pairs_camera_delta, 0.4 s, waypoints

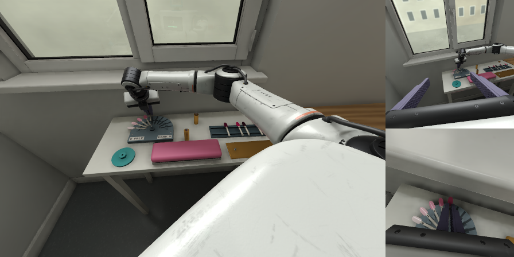R -222 -85 661, -12 28 95, 97 -17 17, 6. L -347 97 48, 4 -44 90, 100 2 -4, 128. Base. Head -40 45. Camera 470, 0 -71 -71

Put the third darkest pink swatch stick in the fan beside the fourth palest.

R: position x=+0 y=+7 z=+16 rotation rx=+0.1 ry=-0.2 rz=+0.1 grip=-6 | L: position x=+0 y=+0 z=+0 rotation rx=+0.0 ry=+0.0 rz=+0.0 | base forward=+0 left=+0 turn_left=+0.0 | head pan=+0.1 tilt=+0.0
